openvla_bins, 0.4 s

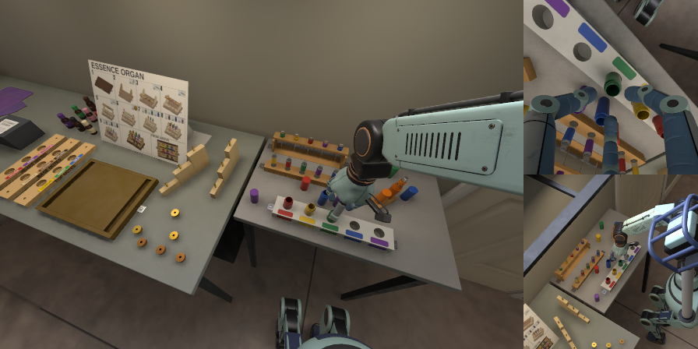R 212 87 540, 2 57 82, -100 -7 7, 39, tips 0 -27 147, 24 14 147, -24 14 147. Base. Camera 592, 0 -59 -81

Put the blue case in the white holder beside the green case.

126 114 138 128 156 171 71 128 128 128 128 128 128 128 128 128 128 128 128
